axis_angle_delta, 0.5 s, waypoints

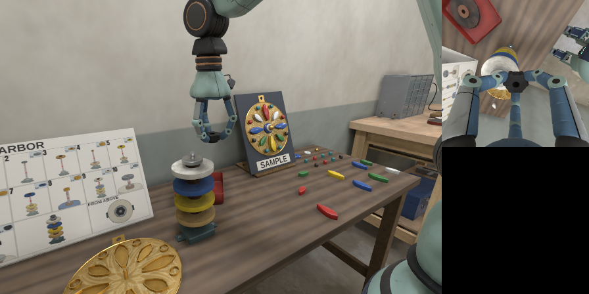R 394 190 293, -1 -2 -100, -100 6 1, 30, tips 0 -22 145, 20 12 145, -21 12 145. Base. Camera -69 425 440, 82 -46 -33, -49 -87 -1

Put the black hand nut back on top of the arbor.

position: 2.1 4.8 -1.2; rotation: 0.04 -0.03 1.00 17.4; gripper: 1.6; thumb: 0.0 2.6 -1.4; index: -3.3 -1.9 -2.4; middle: 3.5 -1.9 -2.5
base: -0.1 0.0 0.0
